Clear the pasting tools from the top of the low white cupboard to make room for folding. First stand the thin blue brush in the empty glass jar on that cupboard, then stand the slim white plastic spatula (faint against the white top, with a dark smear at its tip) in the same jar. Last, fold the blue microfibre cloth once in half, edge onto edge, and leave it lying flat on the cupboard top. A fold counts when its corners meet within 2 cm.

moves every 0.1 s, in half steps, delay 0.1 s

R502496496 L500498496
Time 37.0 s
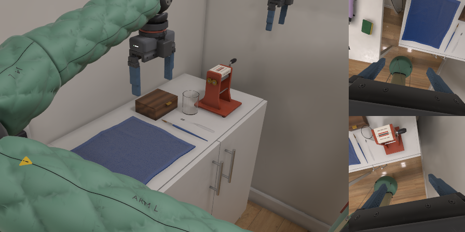C532 R600590559500600500561500580111e711555500 L492594432500600500560500580110e446560316

hold
R502498496
R504500498
R508502498500502500500
R512502498500504502500
R514504498498504502500
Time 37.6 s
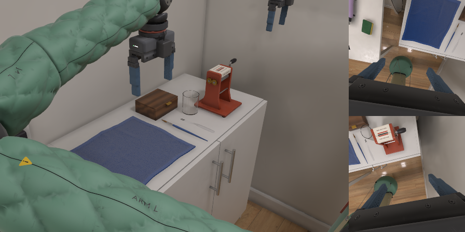C532 R601591559500600500561500579111e712556500 L492594432500600500560500580110e446560316

R516508500498504500500e498502502
R516510500498504500500e500500500
R518512500498504502500e502508502
R520516500498506502500e506516504
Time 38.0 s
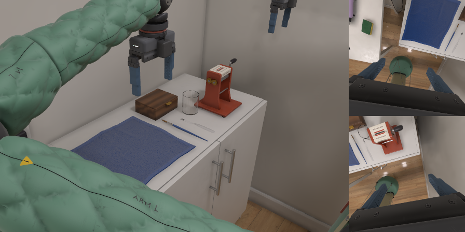C532 R604593560499600498563502577111e715558500 L492594432500600500560500580110e446560316

R522518500498506502500e506516504
R522520500496506502500e506518504
R522524500496508502500e508522504
R522526498496508502500e506524506
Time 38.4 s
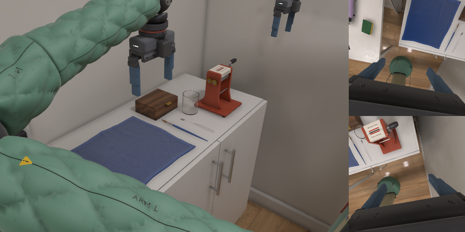C532 R608597560497600496567505575111e718564500 L492594432500600500560500580110e446560316

R520528498496508502500e508528506
R520532496494506502500e508530506
R518534496494506502500e504530508
R514536494494508502500e504534508
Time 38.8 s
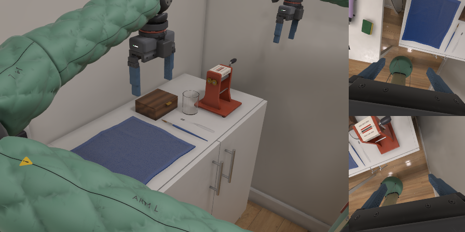C532 R612604561495600493570509570111e722571500 L492594432500600500560500580110e446560316

R512538492494508502500e504540510
R508538490494506502500e504542510
R504540490494504502500e498544514
R500542488494504502500e496552516
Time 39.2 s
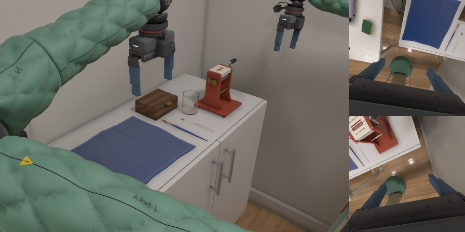C532 R614613560492599488574514566111e725579500 L492594432500600500560500580110e446560316

R496544486494506502500e494560518
R490544482494504502500e488566522
R484544480494502502500e482572526
R480542480494502502500e479576528
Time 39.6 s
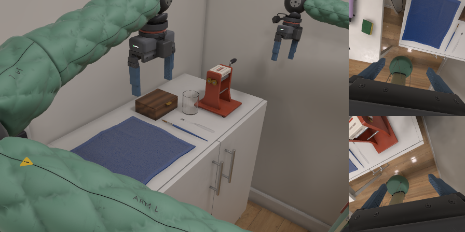C532 R613623558490598484576518563111e726588502 L492594432500600500560500580110e446560316

R474542478492502502500e477578528
R468542477492502502500e473576529
R464540475494500502500e469572531
R457536473496498500500e463574529
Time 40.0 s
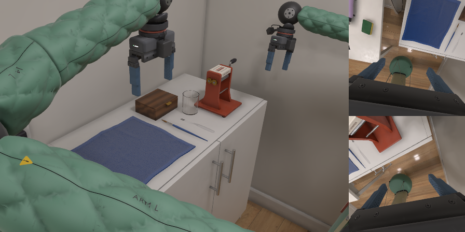C532 R607633554489597478577522560111e724598505 L492594432500600500560500580110e446560316

R455532471496498500500e459568531
R451532469494498500500e457560529 Le500504514
R447528465496498500500e455558529
R439524461496496500500e447552533
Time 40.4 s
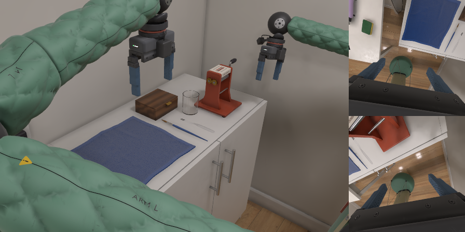C532 R598641549489596475576524560111e718609510 L492594432500600500560500580110e446560316

R437524459496494500500e441546533
R441516463498496500500e443540529
R443514461500496498500e441532529
R443510461500494498500e442526527 L502496496
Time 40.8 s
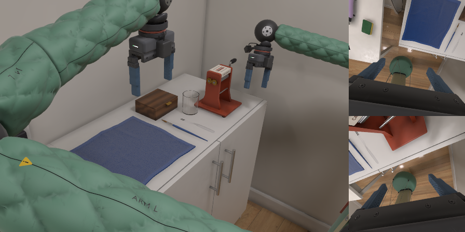C532 R585647541490596472574526562111e708617515 L492594432500600500560500580110e446560316

R439506459500492498500e435522529
R441504459502494498500e440518525
R445500459502494498500e442512523
R445498457502494498500e440510523
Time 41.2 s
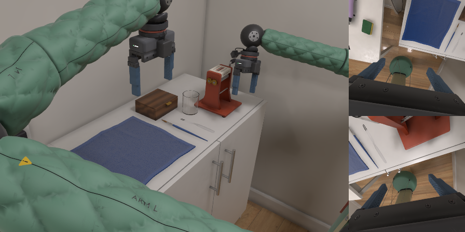C532 R572649533493596472571524566111e697620520 L492594432500600500560500580110e446559316

R447496459504494498500e436506523
R449494459506494496500e438504521
R451492461506494496500e436494521
R455492461506494496500e440490519
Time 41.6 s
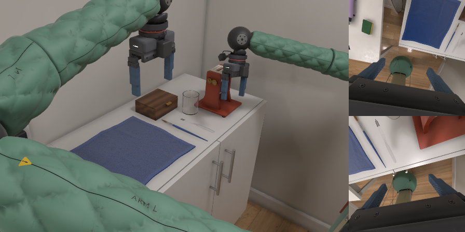C532 R561649525497597475569520570111e686621524 L492594432500600500560500580110e446559316

R459490463506494498500e446496515
R459486463506494498500e444486515
R465490465506494496500e446484513
R465490467506494496500e448486513
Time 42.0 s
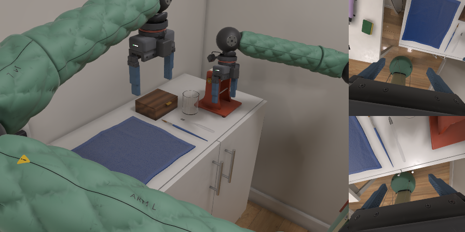C532 R552648517500598479566516573111e676617527 L492594432500600500560500580110e446559316

R467488469506496498500e454484511
R473490470508496498500e456488509
R476484474508496498500e454484507
R478488474506496496500e454482507
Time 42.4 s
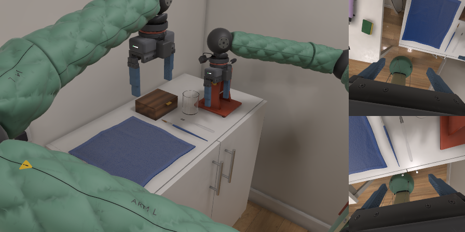C532 R545646511504599484564510576111e667614529 L492594432500600500560500580110e446560316

R480490474506498498500e462482507
R482492478506498498500e464488507
R484488480506498498500e466490505
R488488484506498498500e470488503
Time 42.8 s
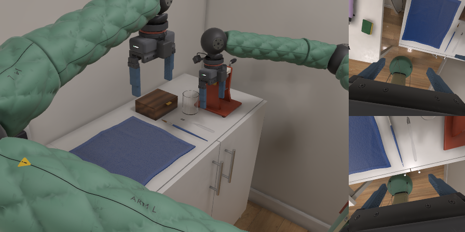C532 R540645506506599489562505578111e660609530 L492594432500600500560500580110e446560316

R490492484504498498500e474486502
R492492486504498498500e476492502
R494492490e480496502
R494492492502498500500e482496502 Le498508510
